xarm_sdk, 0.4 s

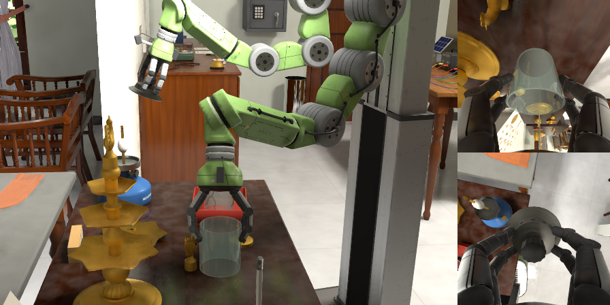R 580 -260 302, 37 -4 -93, 3 -100 6, 57, tips 19 -37 146, 18 36 146, -18 37 146, -18 -37 146. L 546 470 133, 11 39 -91, -97 24 -1, 71, tips 18 46 147, 18 -41 147, -18 -40 147, -18 46 147. Base. Camera 813 1455 633, -26 -92 -30, -96 27 1
right.set_servo_cartesian([580.1, -259.5, 301.6, 176.2, -21.5, 3.3])
right.set_gripper_position(383)
right.move_thumb(19.1, -36.9, 146.0)
right.move_index(18.4, 35.9, 146.2)
right.move_middle(-18.4, 36.9, 146.4)
right.move_ring(-18.4, -37.3, 146.3)
left.set_servo_cartesian([545.9, 470.0, 132.7, -179.4, 23.9, -103.8])
left.set_gripper_position(478)
left.move_thumb(18.3, 46.3, 146.8)
left.move_index(18.4, -40.7, 146.6)
left.move_middle(-18.4, -40.4, 146.6)
left.move_ring(-18.4, 45.5, 146.6)
base.move(0.0, 0.0, 0.0)

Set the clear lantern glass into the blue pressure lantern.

right.set_servo_cartesian([580.2, -259.2, 302.0, 176.3, -21.5, 3.3])
right.set_gripper_position(282)
right.move_thumb(18.9, -9.2, 137.8)
right.move_index(22.4, -3.1, 133.2)
right.move_middle(-14.4, -2.1, 133.4)
right.move_ring(-14.4, 1.7, 133.3)
left.set_servo_cartesian([546.8, 470.4, 141.8, -179.5, 23.9, -103.8])
left.set_gripper_position(378)
left.move_thumb(18.1, 33.8, 145.9)
left.move_index(18.4, -16.5, 141.8)
left.move_middle(-18.4, -16.4, 141.9)
left.move_ring(-18.4, 15.7, 141.7)
base.move(0.1, 0.0, 0.0)
